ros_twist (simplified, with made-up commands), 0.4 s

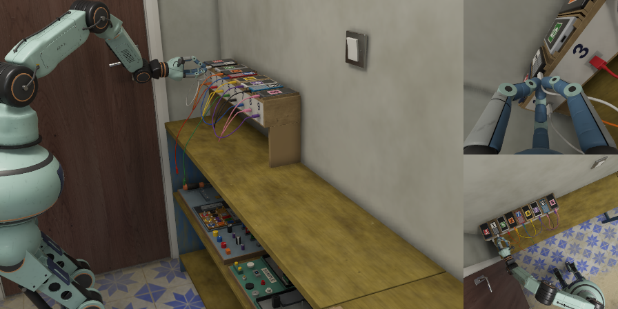R 699 365 1001, 100 -2 -10, -10 0 -100, 0, tips 0 -8 147, 8 5 147, -5 3 147. Base. Camera -35 -1595 1460, 37 85 -37, 91 -41 -5

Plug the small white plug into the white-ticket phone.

twist: {linear: {x: -0.010, y: 0.002, z: 0.000}, angular: {x: 0.00, y: 0.00, z: 0.00}}
gripper: {position: 0.014}
thumb: {thumb_x: 0.000, thumb_y: -0.060, thumb_z: 0.019}
index: {index_x: 0.064, index_y: 0.036, index_z: 0.028}
middle: {middle_x: -0.066, middle_y: 0.039, middle_z: 0.028}
cmd_vel: {linear: {x: 0.000, y: 0.000}, angular: {z: 0.000}}
